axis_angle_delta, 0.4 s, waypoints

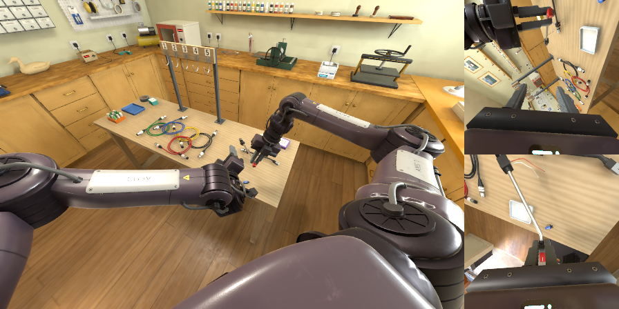R 474 -341 151, 12 35 -93, -57 -74 -36, 11. L 469 -202 262, 87 -41 -27, 7 64 -77, 60. Camera 126 -42 670, 60 -32 -73, -47 -88 0

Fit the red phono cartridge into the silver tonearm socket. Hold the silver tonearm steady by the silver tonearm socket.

right position: -2.9 -5.5 -3.1; rotation: -0.53 -0.22 0.82 28.4; gripper: 0.0
left position: 0.0 0.0 0.0
